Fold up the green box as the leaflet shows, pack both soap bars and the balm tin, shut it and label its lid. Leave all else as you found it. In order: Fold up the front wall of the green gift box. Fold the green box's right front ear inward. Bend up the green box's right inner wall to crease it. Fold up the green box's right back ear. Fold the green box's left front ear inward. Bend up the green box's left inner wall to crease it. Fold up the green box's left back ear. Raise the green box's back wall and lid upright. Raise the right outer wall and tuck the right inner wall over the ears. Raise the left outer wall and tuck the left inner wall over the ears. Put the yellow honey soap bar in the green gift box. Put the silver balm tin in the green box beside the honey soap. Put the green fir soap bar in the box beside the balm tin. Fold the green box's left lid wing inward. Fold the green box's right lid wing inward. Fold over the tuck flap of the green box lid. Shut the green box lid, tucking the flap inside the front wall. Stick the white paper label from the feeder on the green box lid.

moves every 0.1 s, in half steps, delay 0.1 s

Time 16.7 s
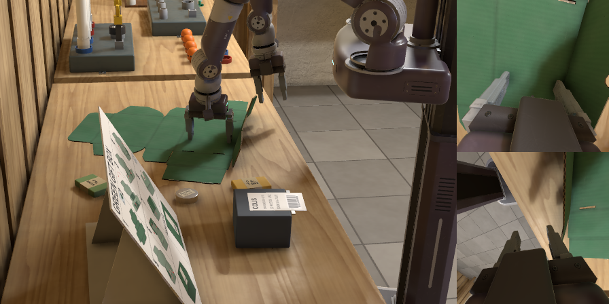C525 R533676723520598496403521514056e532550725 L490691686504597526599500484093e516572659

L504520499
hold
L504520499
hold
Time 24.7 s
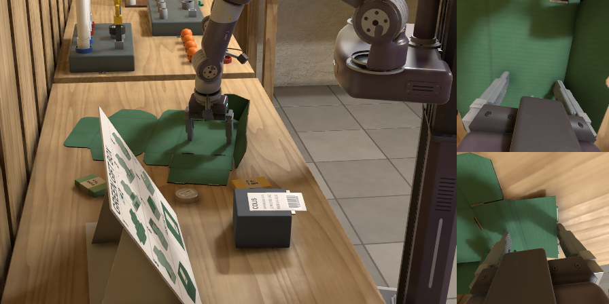C525 R490687750499600494508506599094e524570744 L490691686504597524599500484094e516573659

R497464471492500499500
R497466464490500500500
R496470460487498500500
R496474457487498500500
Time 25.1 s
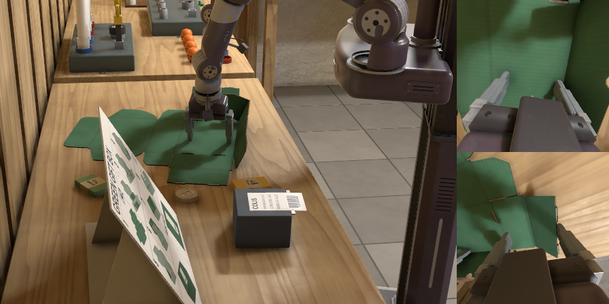C525 R490678745499600490508510599094e526563741 L490691686504597524599500484094e516573659

R495478455490500500500
R497484458493500501500
R499492473
hold
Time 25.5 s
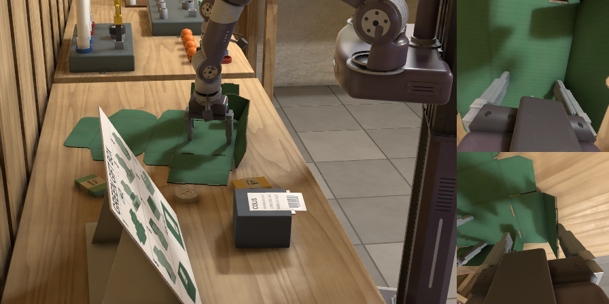C525 R489673736499599484508516598094e527559738 L490691686504597525599500484094e516573659

R501506517502500499500
R503512544504500499500
R504512562507500499500
R500508570510500500500
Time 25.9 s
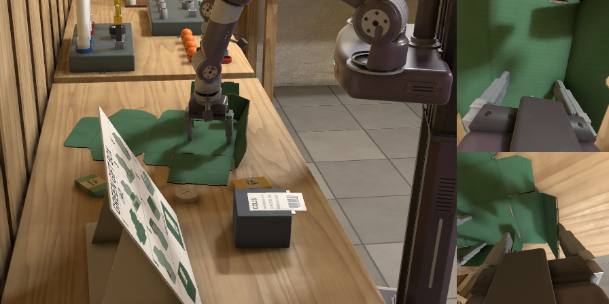C525 R489674739499599485508515599094e527560739 L490691686504597525599500484094e516573659

R474502563510500500500
R441498548510500500500
R410500516
R396506476
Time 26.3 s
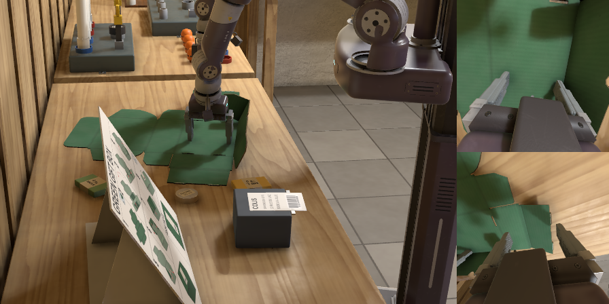C525 R481675752500600493508507599093e524568743 L490691686504597525599500484094e516573659

R412514440
R439524418
R467534424
R487542443
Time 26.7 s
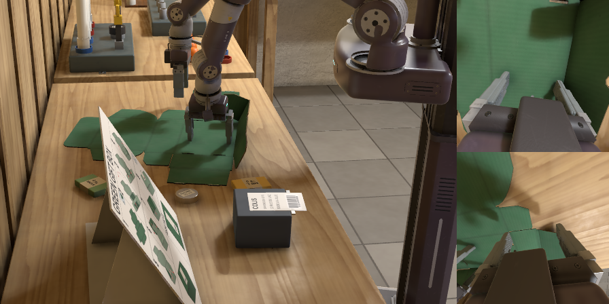C525 R465678741500600493508507599093e520579736 L490691686504597525599500484094e516573659

R496544470
R500542490
R500536497
R499528498
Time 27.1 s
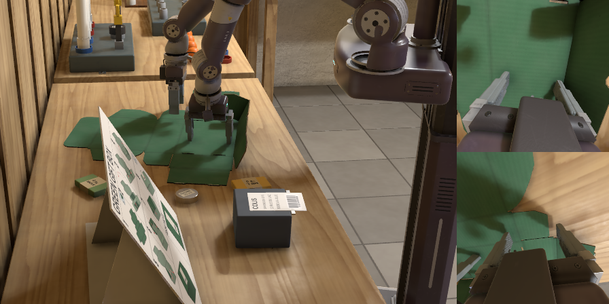C525 R464688733500600493508507599093e518588732 L490691686504597525599500484094e516573659

R499514498
R500506500
hold
hold
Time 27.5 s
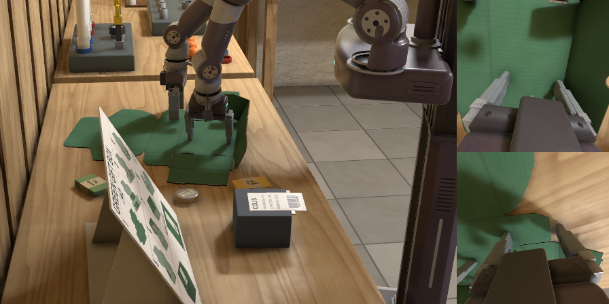C525 R464691733499600494508506599093e518591731 L490691686504597525599500484094e516573659

R497502490
R496500480497498500500
R497500477
R496498480
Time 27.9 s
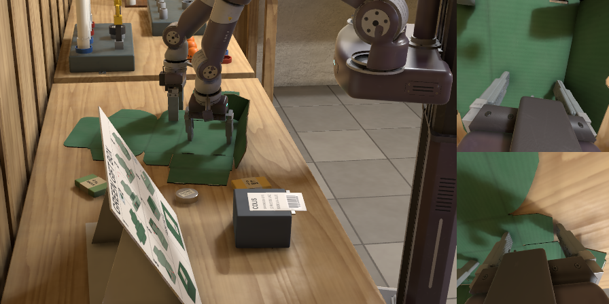C525 R463691731500600494508506600094e518591730 L490691686504597525599500484094e516573659

R499496486
R500494487
R501488489
R501480486
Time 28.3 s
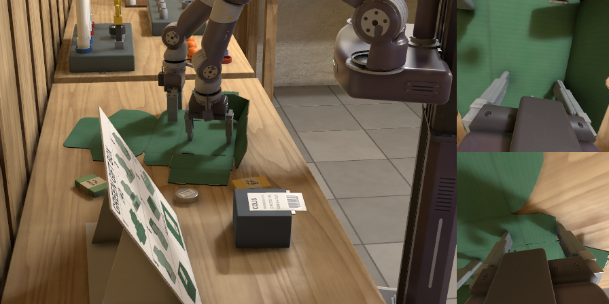C525 R463690729500600494507506600094e518591729 L490691685504597524599500484094e516573659

R500472484
R500468482
R501466479
R502472480
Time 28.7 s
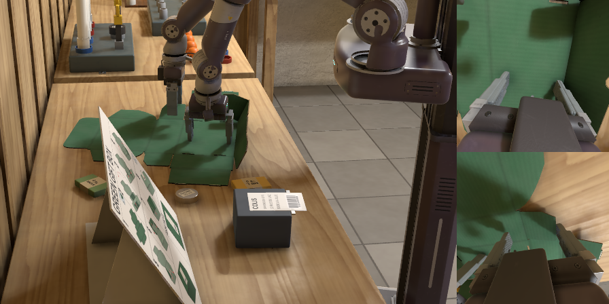C525 R463684728500600495507505600094e518585728 L490691685503597524599500485094e516573659

R504494505
R504516530
R502536532
R502548519
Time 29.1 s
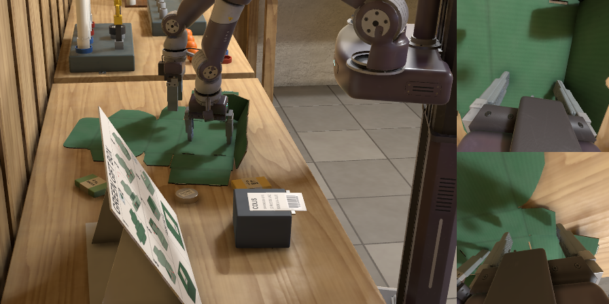C525 R463683730500600493507507600093e518586730 L490691685504597525599500485094e516573659

R501538504
R499520498
R498508491
R499502486
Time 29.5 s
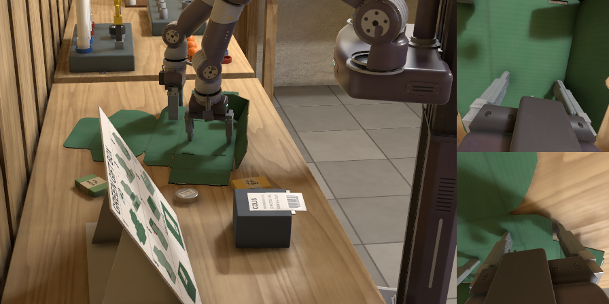C525 R463690731500600493507507599093e518591731 L490691685504597525599500485094e516573659

R500498487
R500494490
R499484493
R500474490500500500496
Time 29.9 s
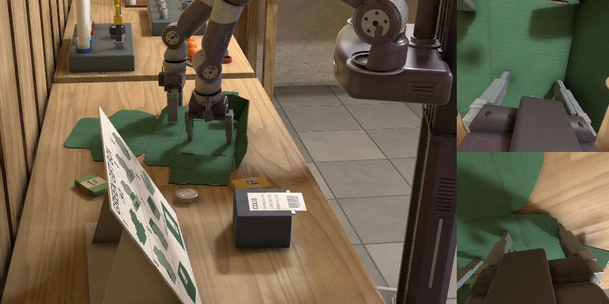C525 R463690729500600493507507600094e518591729 L490691685504597525599500485094e516573659

R500466487496500501500
R499464486490500500486
R499464483487500500500
R498466481487500500476
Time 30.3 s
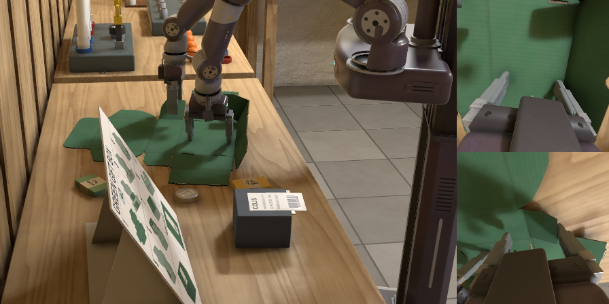C525 R463683726499600490507510599094e518585729 L490691685504597525599500485094e516573659

R497470477487500500500
R499478470486500501487
R497484471486500501500
R497492474486500501488
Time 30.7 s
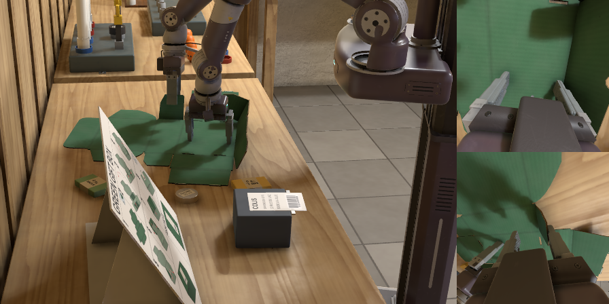C525 R462676720498598479507521598058e519579729 L490691685504597525599500485094e516573659

R497500471486500501500
R499506470486500501488
R499516470484500500500
R499526473486500499496
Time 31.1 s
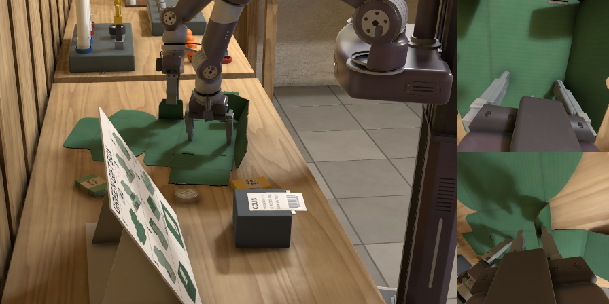C525 R462677713498595469506531595034e519582728 L490691685504597525599500485094e516573659

R498532478487500500500
R499534480487500503500
R500536482488500502500
R500534484
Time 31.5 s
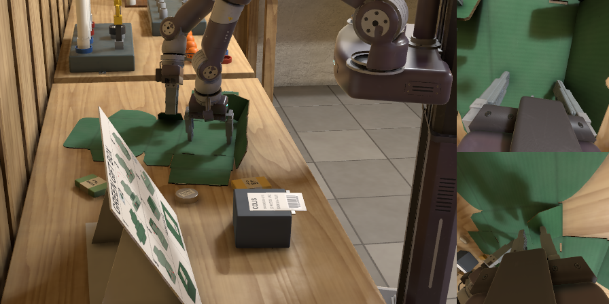C525 R462683708497592460506540591030e518591729 L490691685504597525599500485094e516573659

R499522493497500500500
R500510497
hold
R500504500500502500504
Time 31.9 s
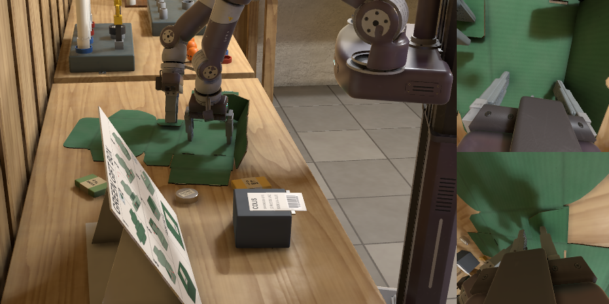C525 R462687707498591458506542591030e518593728 L490691685503597525599500485094e516573659

R501484507504502499500
R501462517510500500514 L503514503503498500500
R501452530518500500500 L496480495502492499500
R502452537524500498510 L490438488502484499500
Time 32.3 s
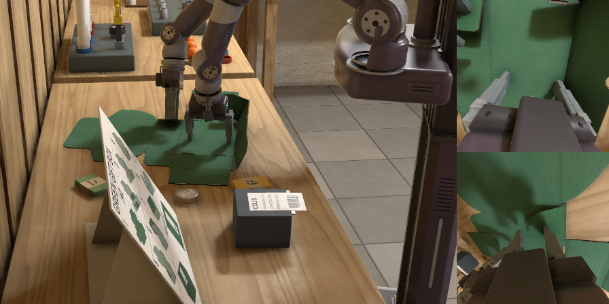C525 R462682709497593463507537593044e518585728 L490691685504597525599500486094e516572658

R506456542529498497500 L487402477501486502500
R508462542529498497510 L499396470500494500491
R507456533527500499500 L532414466495500497500
R506448523523494499506 L566438464488502492489
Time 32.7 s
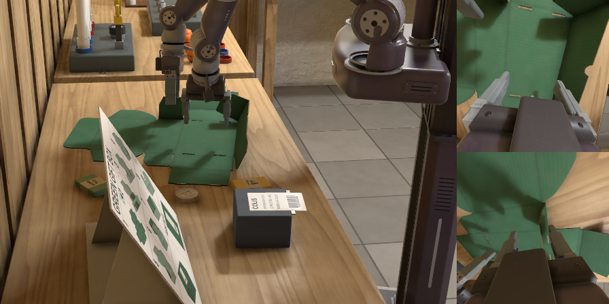C525 R462674718499598483507517598064e520575726 L488672680502597525600500493085e522554653

R517460499514468504500 L588456459483502488500
R534478475503440507505 L597468455481502487488
R541488462498426510500 L599486445480502485500
R542494460498424510506 L600502436480502485488
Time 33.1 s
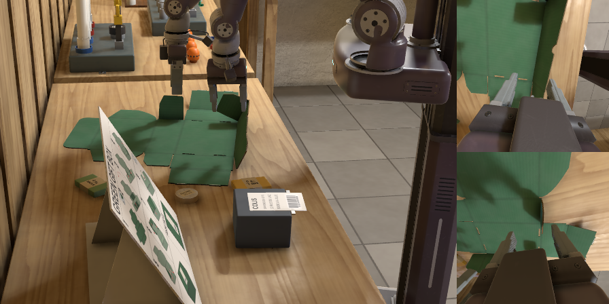C525 R466667717498600490483509598075e522567723 L505663673508598515599493492062e529544652

R542502460498424510500 L598510433479502484500
R541506462498424510505 L590516437480502485504
R541508462498424510500 L558534460487502490500
R544512462496424508506e499484480 L526550484e487522506
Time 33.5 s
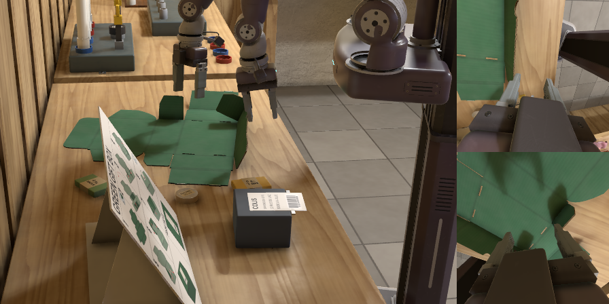C525 R476667708497599487426507567086e526560718 L527666658520598500598480493054e531543651

R547528462496424508500 L507554497
R549548462498428510500 L504548499
R550570472498446507500 L503528500
R545578482498466504500
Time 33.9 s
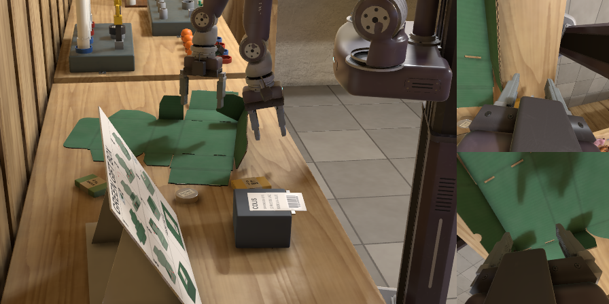C525 R484674700498599484403502523092e525560715 L528677657521598499597479493054e528551653

R532566492500482503500 L503498500
R519546498
R507532499
R503526500
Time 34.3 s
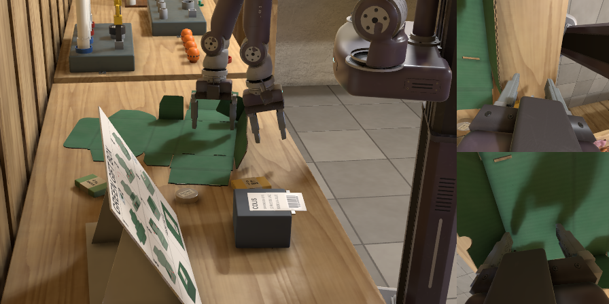C525 R491688698499599483400500506092e523570712 L528678657521598499598479493054e527552653

R503516500
hold
hold
hold
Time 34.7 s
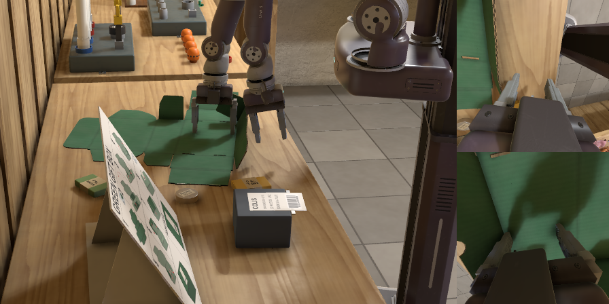C525 R491690697499599483400500506092e523572712 L529677657521598499598479493054e527552653

hold
hold
L501498502
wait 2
R503516500 L469502471500498500510
R503520500 L439506447
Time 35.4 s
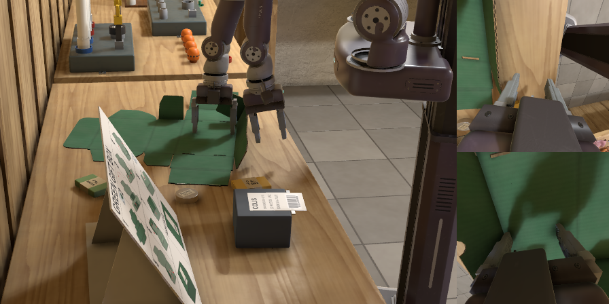C525 R491690697499599483400500506092e523572712 L528678656521598499598479493054e527552653

R503522500 L428506463498498501500
L428504494
L435504522499500508500
L444506543501500517500
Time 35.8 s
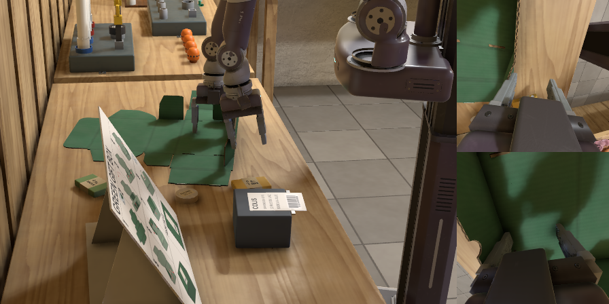C525 R491690697499599484400500506092e523572712 L511679652519598499598481494064e521556647

L460506556501500520500
L475504564501500520496
L493502565502500519500
L507502559501500517482
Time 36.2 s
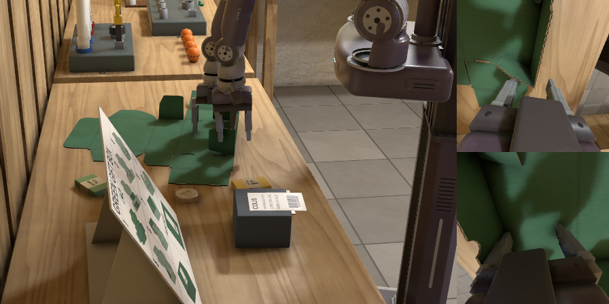C525 R491690697499599484400500506092e523572712 L506680665504600500600496494060e524556656

L513502551500500510500
L514500543503500503480
L511500530
L506502521500500500490
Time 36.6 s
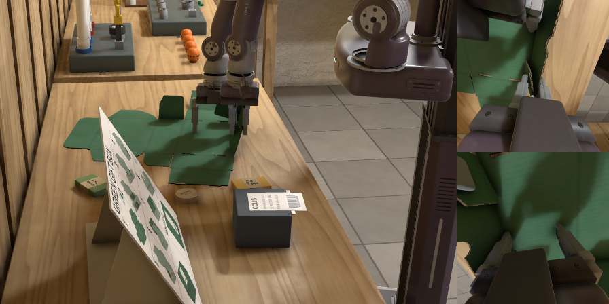C525 R491690697499599484400500506092e522572712 L509680673499600500600501494022e527556662

L504502512
R503522500497502500500 L506500511500502497493
hold
L505502509500502497530
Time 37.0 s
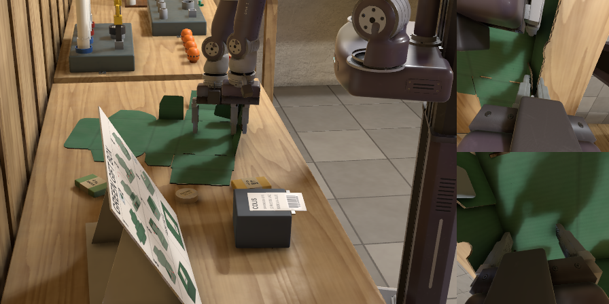C525 R491690698499599484400500505092e523572712 L509680674498600500600502495015e528556664

L502500499
L495496484502504496537
L483490457502502493500
L479482437501500489506
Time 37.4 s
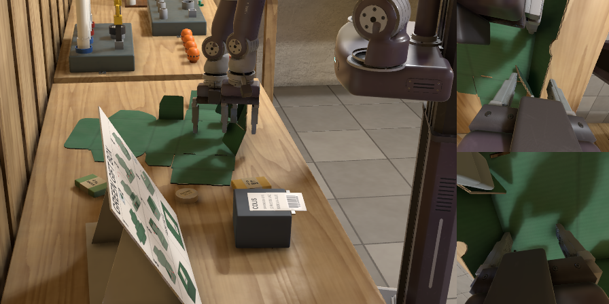C525 R491690698499599483400500505092e523572712 L508679672499600500600501494064e527556662

L492466427499500483500
L503452428498496481505
L488458438497466490500
L467472450497434497504
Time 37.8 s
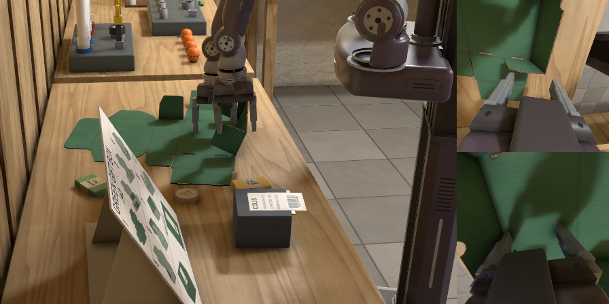C525 R491690698499599483400500505092e523572712 L506671657510599501599490499075e525550650

L456480456497420500500
L453486455496418501505
L453510455496418501500
L453536455497418503505
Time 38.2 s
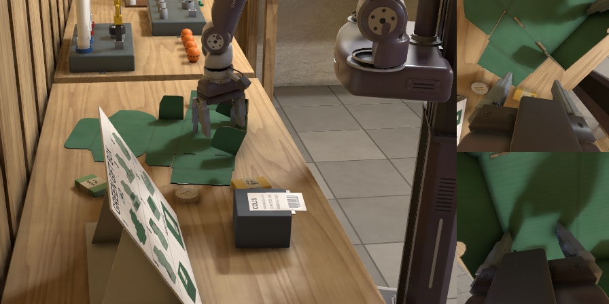C525 R491690698499599483400500505092e523572712 L496669645508599506578490562084e522549638

L452550457497418503500
L452550457497420503505
L452550457497420503500
L457552460495424504500
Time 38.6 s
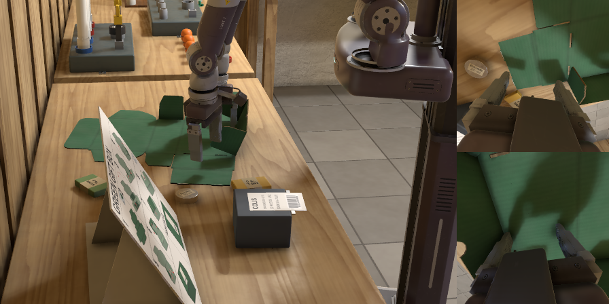C525 R491690698499599484400500505092e523572712 L487678636504600508534491594094e516557632

L474552477498454504500
L491550495500484503500
L500540503
L501528504
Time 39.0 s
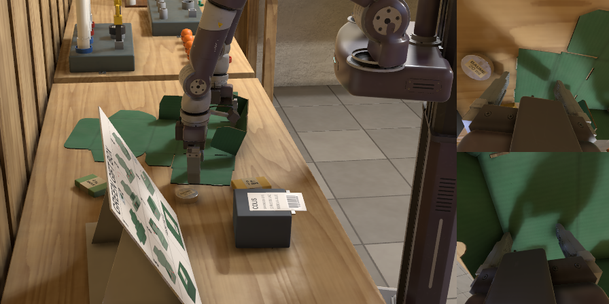C525 R491690698499599484400500505092e523572712 L482689632501600508505492600094e511568628

L498516504
hold
L500502503500502500500
hold
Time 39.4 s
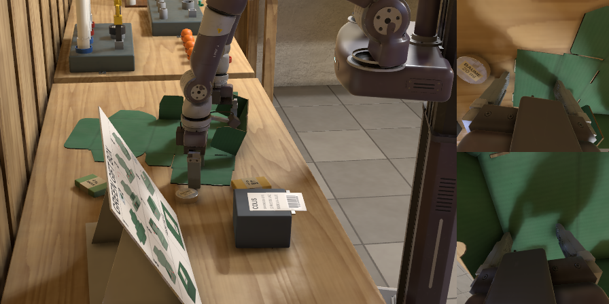C525 R491690698499599483400500505092e523572712 L482692632500600507505493600094e511571629

hold
L504500512502500499500
L509498521502498499500
L508496522
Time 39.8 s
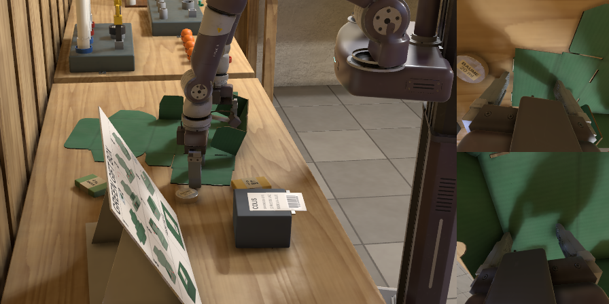C525 R491690698499599484400500505092e523572712 L483692633500600507505493600094e511571629

L502496522
L500498518
R500522497 L500494516
R500500503500500500500 L498498501500500500500
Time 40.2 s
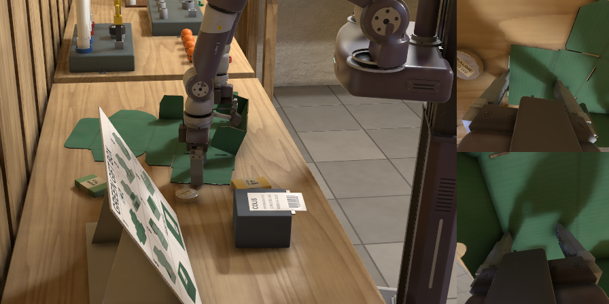C525 R491690698499599484400500506092e523572712 L484691635500600506504494600094e511570632

hold
R498500501497500500500
hold
hold
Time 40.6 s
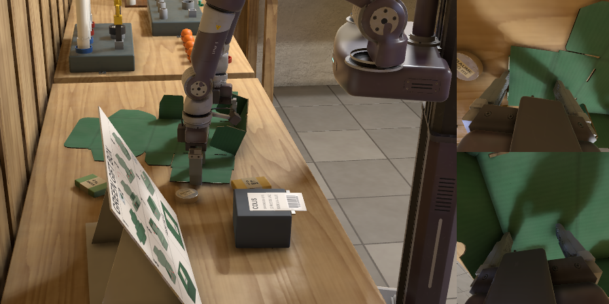C525 R491690699499599484400500506092e523571712 L483691636500600506504494600094e511569632

R503510500 L504500499503500500500
R503518500 L503502500
R503520500 L502504509
L500502516
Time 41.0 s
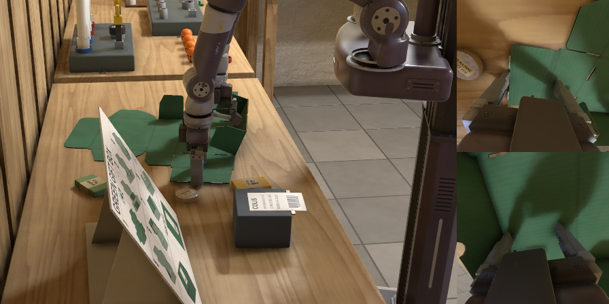C525 R491690699499599484400500506092e522572712 L484691636500600507504493600094e511570631

L500498516
L501492514
L501484514
L501476514
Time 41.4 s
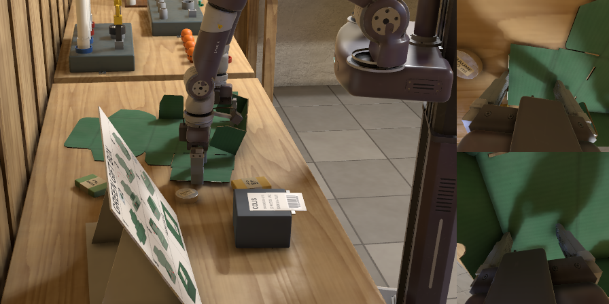C525 R491691699499599485400500506092e522572712 L484691636500600506504494600094e511569632

L501470517
L502464522
L500462526
L501468523
